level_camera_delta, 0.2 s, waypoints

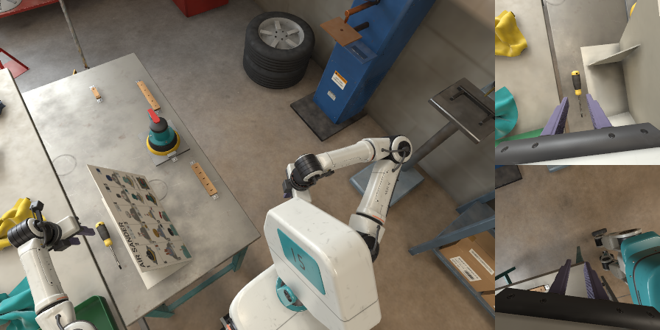R 224 962 370, 0 100 0, 14 0 -99, 32. L -462 1036 251, 10 97 22, 82 -20 53, 44. Base. Camera 1203, 7 88 46, 100 -8 0

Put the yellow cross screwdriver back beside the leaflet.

done
